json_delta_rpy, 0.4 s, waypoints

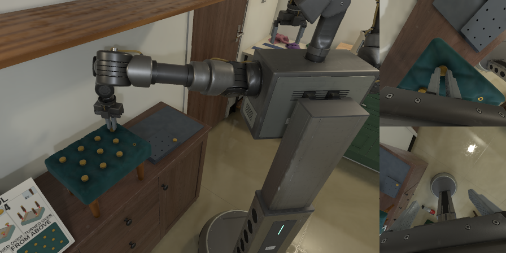R 380 -72 581, 0 0 -100, 0 -100 0, 110. L 231 708 245, 0 0 -100, -31 -95 -1, 13. Base. Camera -652 525 970, 76 -14 -64, -14 -99 6

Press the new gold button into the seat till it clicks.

{"right": {"position": {"x": 0.8, "y": 2.1, "z": -0.3}, "rotation": {"roll": -0.1, "pitch": 0.0, "yaw": 0.0}}, "left": {"position": {"x": 0.1, "y": 0.0, "z": -15.3}, "rotation": {"roll": -0.3, "pitch": 0.3, "yaw": -0.1}}}
